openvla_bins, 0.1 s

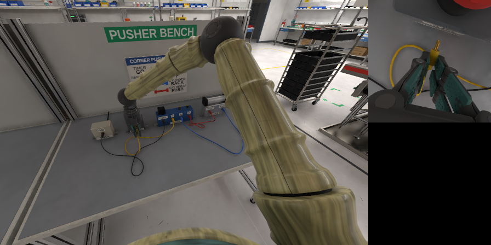R -274 56 812, 0 78 63, 95 -20 25, 12. Base. Camera 1427, 0 -78 -63

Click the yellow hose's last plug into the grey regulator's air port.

127 126 129 128 128 128 0 128 128 128
